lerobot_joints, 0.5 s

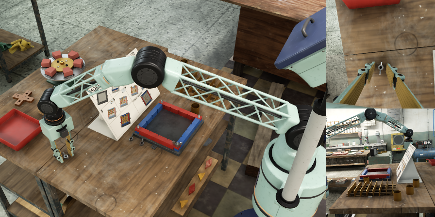R joints -25 64 58 0 58 38, 961 430 25, 0 0 -100, -23 -97 0, 45. Torso joints 166. Base. Camera -54 1171 1403, 39 -62 -68, -85 -53 0
{"j1.pos": -24.9, "j2.pos": 64.1, "j3.pos": 58.3, "j4.pos": -0.3, "j5.pos": 57.6, "j6.pos": 38.4, "grip.pos": 26, "t1.pos": 165.6, "forward.pos": 0.0, "left.pos": 0.0, "turn_left.pos": 0.0}

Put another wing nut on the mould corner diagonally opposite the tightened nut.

{"j1.pos": -24.9, "j2.pos": 64.1, "j3.pos": 58.2, "j4.pos": -0.3, "j5.pos": 57.6, "j6.pos": 38.4, "grip.pos": 5, "t1.pos": 165.6, "forward.pos": 0.0, "left.pos": 0.0, "turn_left.pos": 0.0}
